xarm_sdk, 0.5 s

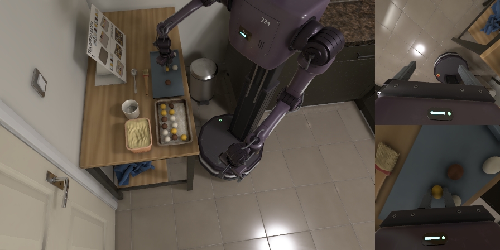R 189 -497 823, 0 1 -100, -99 -10 0, 27. L 423 239 912, 0 0 -100, 0 -100 0, 110. Base. Camera 824 379 2014, -33 -36 -87, -74 68 1
right.set_servo_cartesian([188.7, -496.9, 823.3, -180.0, 0.3, -84.0])
right.set_gripper_position(212)
left.set_servo_cartesian([423.1, 239.4, 911.5, -179.7, 0.2, 0.2])
left.set_gripper_position(850)
base.move(0.0, 0.0, 0.0)

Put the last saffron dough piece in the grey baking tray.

right.set_servo_cartesian([207.3, -462.2, 874.3, -175.7, -1.5, -83.6])
right.set_gripper_position(197)
left.set_servo_cartesian([423.1, 239.4, 911.5, -179.8, 0.2, 0.2])
